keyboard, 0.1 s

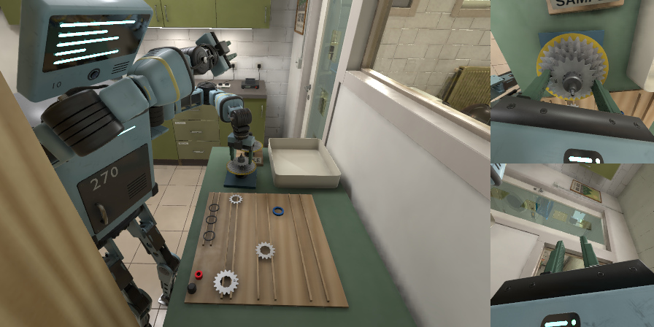R -50 109 843, 44 -2 90, -49 -84 22, 29. L -12 576 900, 0 100 1, 94 0 -35, 77. Base. Camera 688, 1 55 83, 100 -1 0

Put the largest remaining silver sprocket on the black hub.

L> f2 x8
